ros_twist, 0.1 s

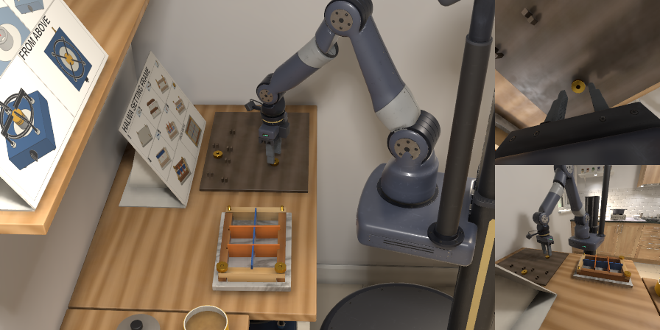R 456 -51 900, 0 -1 -100, -7 -100 1, 42. Base. Camera -83 1519 2138, 29 -74 -61, -94 -34 -4

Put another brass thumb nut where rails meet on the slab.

twist: {linear: {x: 0.001, y: 0.000, z: -0.060}, angular: {x: 0.00, y: 0.01, z: 0.04}}
gripper: {position: 0.042}
cmd_vel: {linear: {x: 0.000, y: 0.000}, angular: {z: 0.00}}
